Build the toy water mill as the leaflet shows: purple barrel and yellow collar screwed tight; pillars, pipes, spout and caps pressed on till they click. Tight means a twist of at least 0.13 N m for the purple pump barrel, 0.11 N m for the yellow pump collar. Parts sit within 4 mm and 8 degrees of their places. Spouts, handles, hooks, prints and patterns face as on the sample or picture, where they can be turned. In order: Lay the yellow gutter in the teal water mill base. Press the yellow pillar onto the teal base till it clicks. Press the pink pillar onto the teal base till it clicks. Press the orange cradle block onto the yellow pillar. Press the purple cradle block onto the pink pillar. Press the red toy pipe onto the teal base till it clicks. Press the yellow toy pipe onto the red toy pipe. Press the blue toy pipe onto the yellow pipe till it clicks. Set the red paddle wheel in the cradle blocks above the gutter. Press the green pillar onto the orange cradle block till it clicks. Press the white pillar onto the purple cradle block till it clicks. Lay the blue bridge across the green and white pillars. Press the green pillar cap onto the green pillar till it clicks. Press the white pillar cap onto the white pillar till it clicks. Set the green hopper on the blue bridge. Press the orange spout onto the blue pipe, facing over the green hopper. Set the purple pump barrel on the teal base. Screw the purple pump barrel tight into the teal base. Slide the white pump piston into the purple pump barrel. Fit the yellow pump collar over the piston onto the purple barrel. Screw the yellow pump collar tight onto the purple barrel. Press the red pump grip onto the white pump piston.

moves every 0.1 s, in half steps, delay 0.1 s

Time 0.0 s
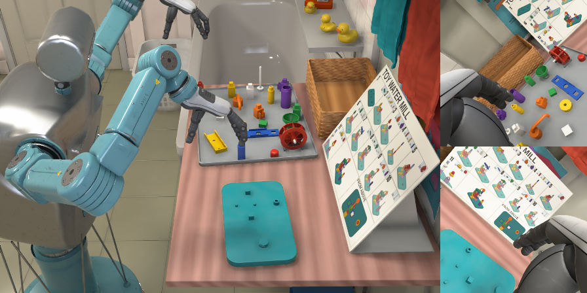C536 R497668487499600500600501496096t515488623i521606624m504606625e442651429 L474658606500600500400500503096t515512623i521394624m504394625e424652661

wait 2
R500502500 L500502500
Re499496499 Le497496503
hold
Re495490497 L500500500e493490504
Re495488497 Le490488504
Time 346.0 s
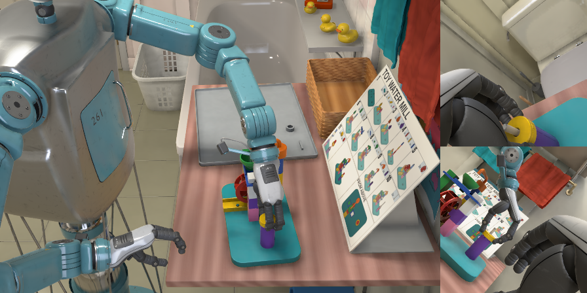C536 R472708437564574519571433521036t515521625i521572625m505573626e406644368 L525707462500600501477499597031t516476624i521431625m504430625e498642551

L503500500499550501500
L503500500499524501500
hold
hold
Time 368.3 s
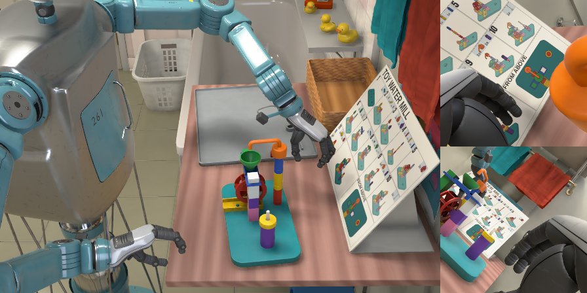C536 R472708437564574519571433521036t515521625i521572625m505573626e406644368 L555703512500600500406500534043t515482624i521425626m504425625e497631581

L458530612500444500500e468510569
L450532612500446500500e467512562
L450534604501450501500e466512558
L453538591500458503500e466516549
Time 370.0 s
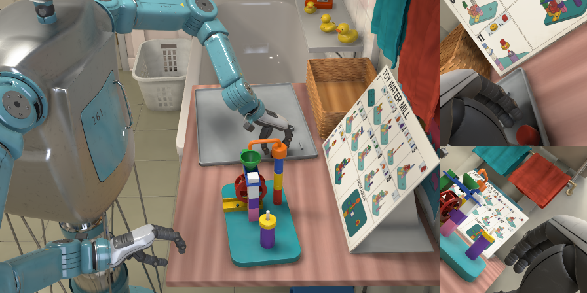C536 R472708437564574519571433521036t515521625i521572625m505573626e406644368 L538726551500600500405500469033t516478624i521430626m504429625e485642601

Lt499499500i500501500m500501500
Lt500497500i500502500
Lt500501500i500498500
hold
Lt500496500i500505500m500505500
Li500504500
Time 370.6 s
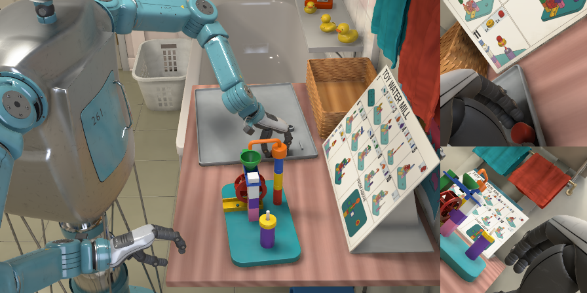C536 R472708437564574519571433521036t515521625i521572625m505573626e406644368 L538727551500600500405500469029t515475624i521432625m504431625e485643601

Li500505500m500505500
Lt500496500i500505500m500505500
Lt500496500i500505500m500505500
Lt500501500i500500499m500505500
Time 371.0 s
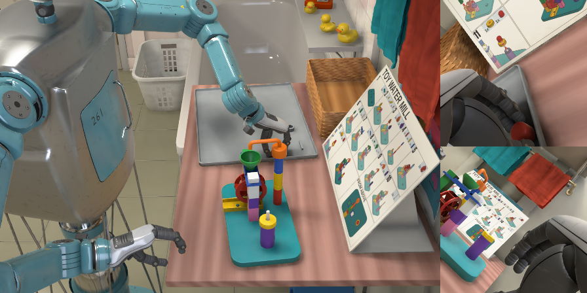C536 R472708437564574519571433521036t515521625i521572625m505573626e406644368 L538727551500600500405500469020t515472624i521437626m504437625e485643601

Li500499500m500505500
L500502500t500493498i500506498m500501499
Lt501481495i499512497m500503498
Lt501481495i499512497
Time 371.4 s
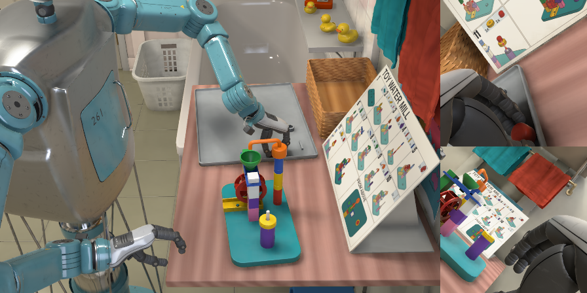C536 R472708437564574519571433521036t515521625i521572625m505573626e406644368 L538727551500600500405500469018t515472624i521438625m504440625e485643601

L500486497t502481495i499512497m501505498
L503462495t502480494i499514496
L516436475i499515495e516468491
L533416447i499515494m500506497
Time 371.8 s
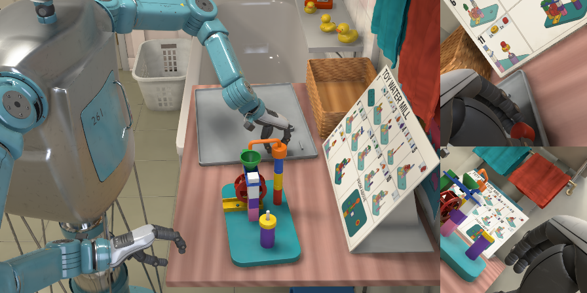C536 R472708437564574519571433521036t515521625i521572625m505573626e406644368 L538722550500600500405500469017t515470624i521438626m504439625e485641601

L547414418t503479493m500507497
L551424401i499515494
L551434392t503478492e548478406
L547442385i499516494e543478395
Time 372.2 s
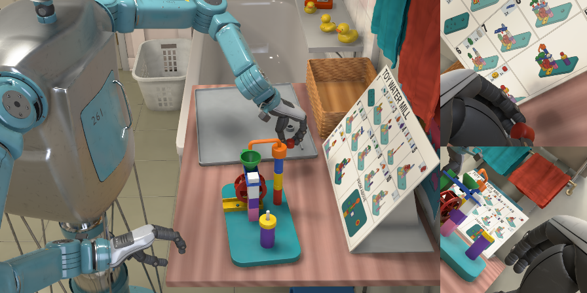C536 R472708437564574519571433521036t515521625i521572625m505573626e406644369 L548705533500600500405500469016t515470624i521439626m504440625e492635591

L542448379t503476492i499517494e535484386
L534454376t503476491m500507497e525486381
L520460372t504473490i499519493m500508497
L506464369
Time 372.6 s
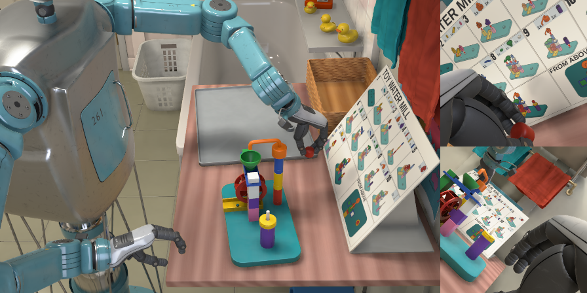C536 R472708437564574519571433521036t515521625i521572625m505573626e406644368 L556693504500600500405500469016t515470624i520438626m503440625e500631561

L483472370t504474490
L459482373i500519492e482494387
L436492383e477506402
L416500398e473520422
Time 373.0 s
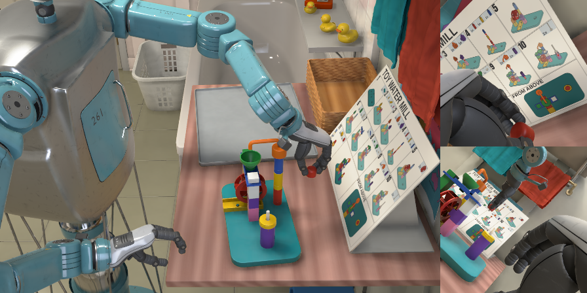C536 R472708437564574519571433521036t515521625i521572625m505573626e406644368 L551689480500600500405500469016t515470624i521438626m503440625e499630542

L405514418e475524442
L407520438t503477492i498517494m501507497
L422528457t502482494i498514495m501505497
L445528474
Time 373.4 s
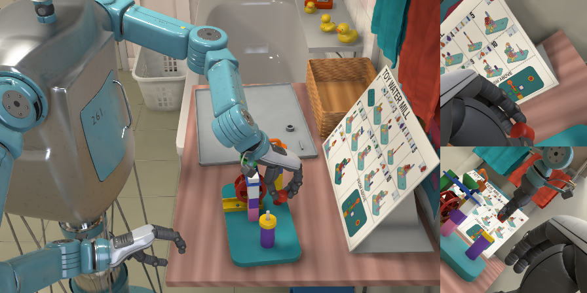C536 R472708437564574519571433521036t515521625i521572625m505573626e406644369 L532692464501600500405501469016t515470624i522438626m503440625e493634529

L470522487m501505498
L489512497
L497504500
L500500500
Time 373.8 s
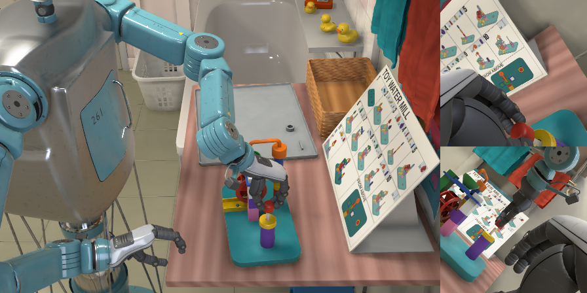C536 R472708437564574519571433521036t515521625i521572625m505573626e406644369 L526696462500600500405500469016t515470624i521438626m504439625e491637526

Lt502480493i499515494m500506497
Lt502479493i499516494
L499502501497500503500
L500506503494500503500t503478493
L500508503i499517494
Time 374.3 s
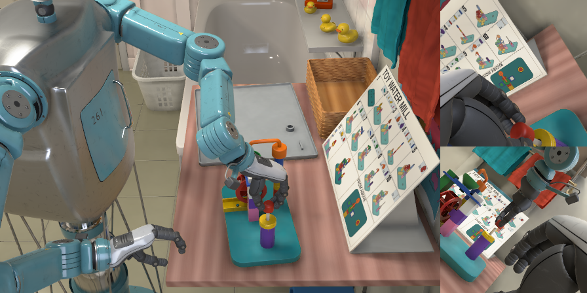C536 R472708437564574519571433521036t515521625i521572625m505573626e406644369 L526696462500600499405500469016t515470624i521438626m504440625e492637526

L501506501t503477492m501506497
L500506500
L500506500t503476491i500518493m501507497
hold
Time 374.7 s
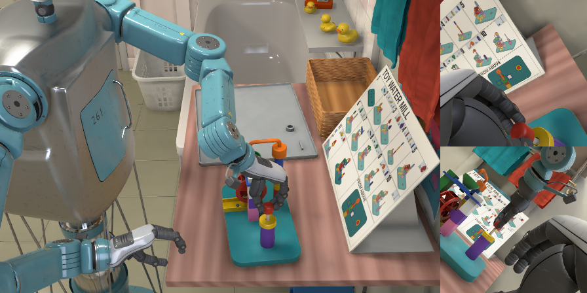C536 R472708437564574519571433521036t515521625i521572625m505573626e406644369 L526697462499600497405499469016t515470624i520438626m504440625e492638527

Lt503475491
Li498519492
Lt503475491
hold
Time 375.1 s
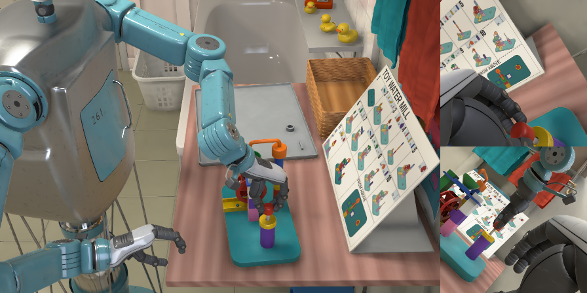C536 R472708437564574519571433521036t515521625i521572625m505573626e406644369 L526698462499600497405499469016t515470624i523439625m504440625e492639527

L500502500t503481494i498514495m500505498
L500506500t503482494
L500510500
L500510500e496518501
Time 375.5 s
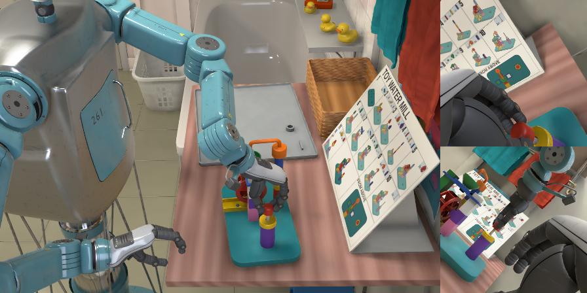C536 R472708437564574519571433521036t515521625i521572625m505573626e406644369 L526698462499600498405498469016t515470624i522439626m504440625e492639527

L500508500e496518501
Lt502480493i498515494
Lt503477493i498517494m500506498
Lt503475491i499519492m500507497
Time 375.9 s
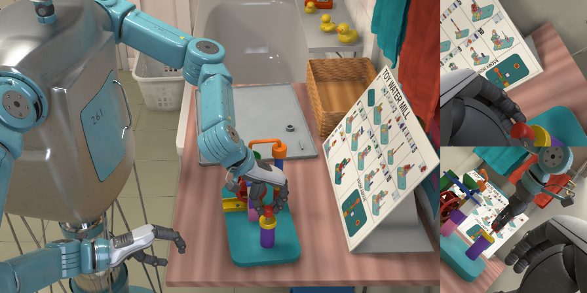C536 R472708437564574519571433521036t515521625i521572625m505573626e406644369 L526700462499600497405499469016t515470624i522439625m504440625e491641527

Lt504474490
Lt503480493i499515494m501505498
Lt501493499i498504499m500502500
Lt500501500i499499500m500499500
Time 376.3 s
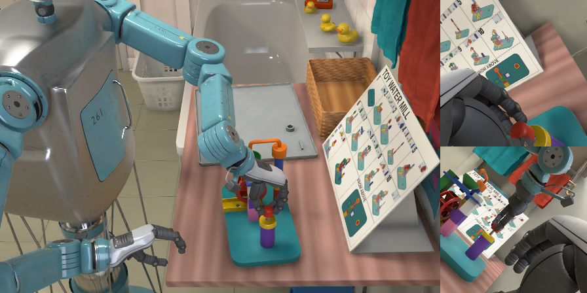C536 R472708437564574519571433521036t515521625i521572625m505573626e406644369 L526700462499600497405499469015t515470624i523439625m504440625e491641527

L501502501t500501500i499498500m500499500
Lt500501500i499498500m500498500
L500500500t500502500i499497500m500497500
L500494500t500504500i499496500m500495500
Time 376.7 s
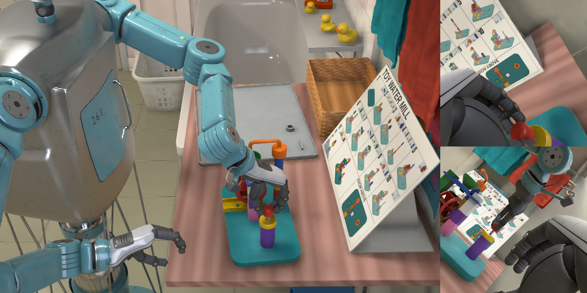C536 R472708437564574519571433521036t515521625i521572625m505573626e406644369 L526700462499600498405499469021t515473624i521436626m503438625e491641527

L501476499503500500500i500497500m500497500
L507460502504500499500t500501500i500498500m500497500
L519470507504500499500t500499500
L531492510
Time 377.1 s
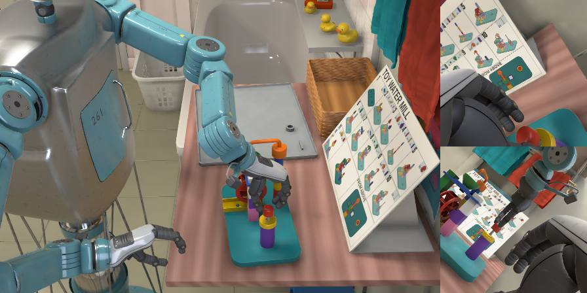C536 R472708437564574519571433521036t515521625i521572625m505573626e406644368 L526695462499600499405499469027t515476624i521433626m503434625e491639527

L524508508m501499500
L511516503t500499500
L503526503501500499500
L503532503503500500500
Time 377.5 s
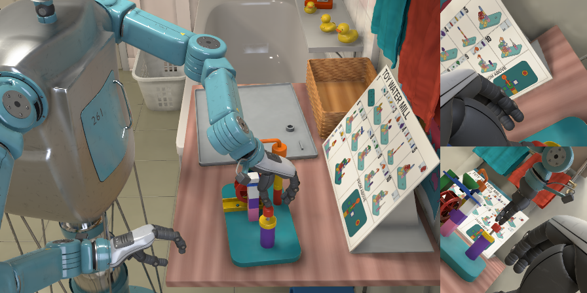C536 R472708437564574519571433521036t515521625i521572625m505573626e406644368 L531695464500600500405500469027t515475624i521432626m504433625e492639527

L504536507
hold
L503522506
L500506503503498497500
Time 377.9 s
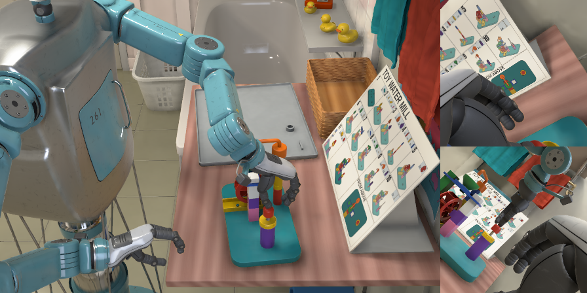C536 R471708437565574519571433521036t515521625i521572625m505573626e406644369 L531696463499600499405499470027t515474624i521432626m504433625e491639527

L499496501
L497490500500500497500
L499490499
hold
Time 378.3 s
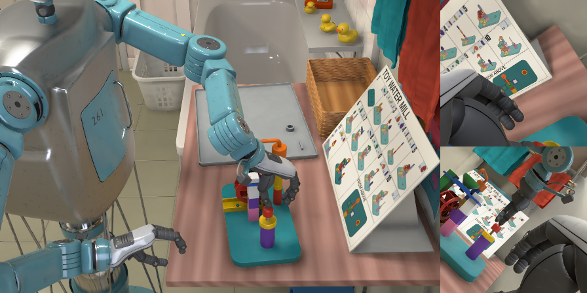C536 R472708437564574519571433521036t515521625i521572625m505573626e406644368 L531695463499600500405499469027t515474624i521432626m504433625e492639528

hold
hold
L499478501t500503500i500497500m500497500
L497452505t500508500i500492500m500491500e512470511
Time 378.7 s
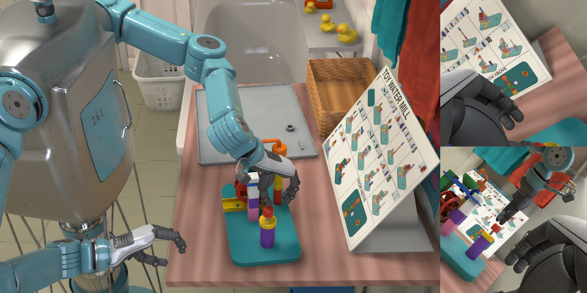C536 R472708437564574519571433521036t515521625i521572625m505573626e406644368 L531693463499600500405499469028t515474624i521432626m504432625e492638528

L490426522500506500500t500510500i500491500m500490500
L482410543500512500500t500507500i500493500e533444561
L474410567500518500500e536434588
L464420583500522500500
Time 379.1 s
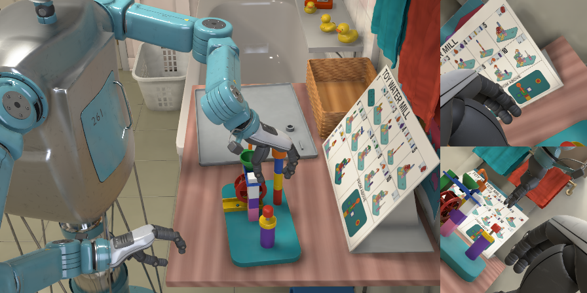C536 R472708437564574519571433521036t515521625i521572625m505573626e406644368 L528678469500600499403500475045t515483624i521423626m504423625e496631534

L460430593501526501500e521452610
L458438594501526501500e511444614
L461450589501524501500e501452606
L466460576501520501500
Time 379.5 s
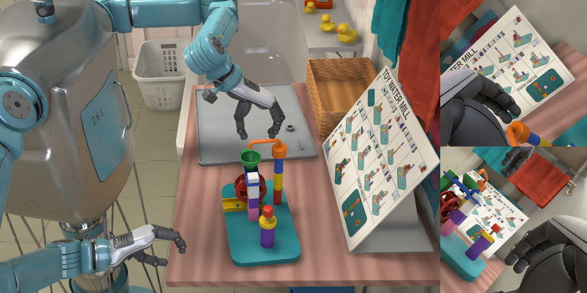C536 R472708437564574519571433521036t515521625i521572625m505573626e406644368 L520663488501600499400501493046t515484624i521422626m504422625e501619557

L476470557501516501500
L482482540501512501500
L492492521
L497496505501502501500
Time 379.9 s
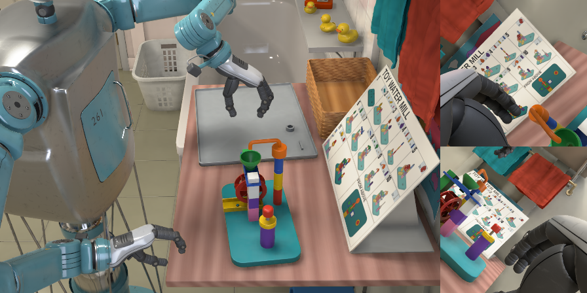C536 R472708437564574519571433521036t515521625i521572625m505573626e406644368 L515658499501600500400501503046t515484624i521422626m504422625e500615572

hold
hold
hold
hold
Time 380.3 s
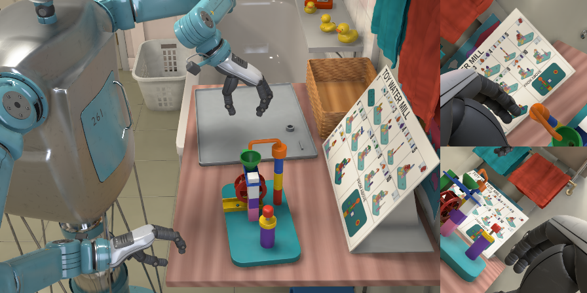C536 R472708437564574519571433521036t515521625i521572625m505573626e406644368 L515658499500600500400500504046t515484624i521422626m504422625e500615573

hold
hold
hold
hold
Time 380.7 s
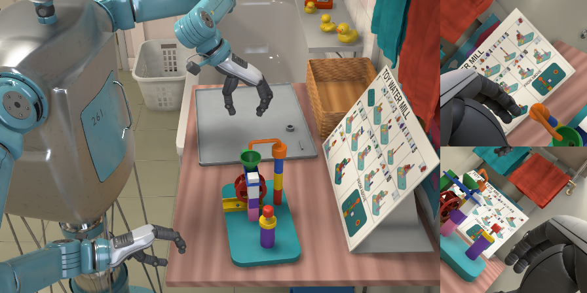C536 R472708437564574519571433521036t515521625i521572625m505573626e406644368 L515658500500600500400500504046t515484624i521422626m504422625e500615573

hold
hold
hold
hold
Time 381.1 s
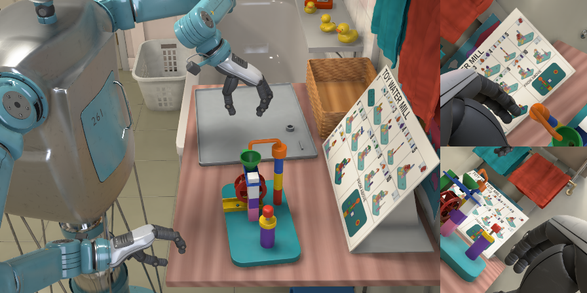C536 R472708437564574519571433521036t515521625i521572625m505573626e406644368 L515658500500600500400500504046t515484624i521422626m504422625e500615573

done
